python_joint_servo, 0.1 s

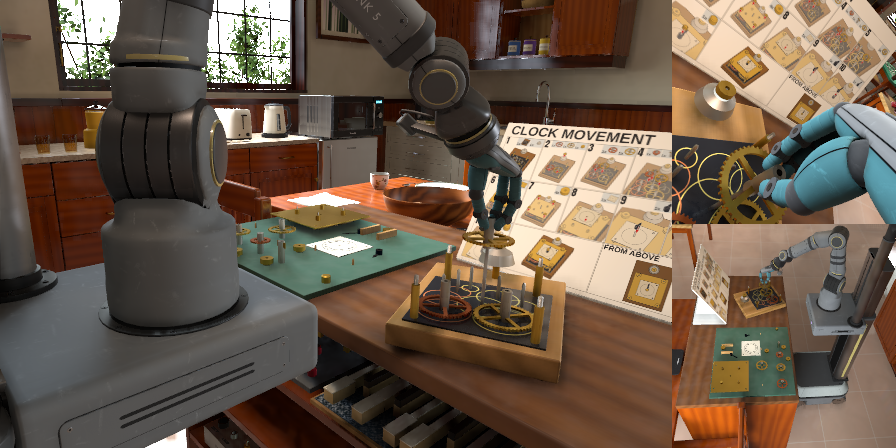R joints -47 2 -73 131 39 13 -40, 436 -140 159, 4 3 -100, 95 -32 3, 5, tips 12 30 104, 20 48 105, 5 47 105. Torso joints 591. Base. Camera -146 -468 323, 66 71 -26, 74 -68 1
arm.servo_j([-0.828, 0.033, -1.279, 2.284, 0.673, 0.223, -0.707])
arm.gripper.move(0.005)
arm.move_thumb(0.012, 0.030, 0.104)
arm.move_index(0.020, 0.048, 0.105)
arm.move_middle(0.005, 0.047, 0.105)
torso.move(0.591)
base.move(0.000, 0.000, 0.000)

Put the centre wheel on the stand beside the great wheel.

arm.servo_j([-0.769, 0.083, -1.232, 2.289, 0.899, 0.232, -0.911])
arm.gripper.move(0.000)
arm.move_thumb(0.013, 0.038, 0.102)
arm.move_index(0.019, 0.043, 0.104)
arm.move_middle(0.005, 0.043, 0.103)
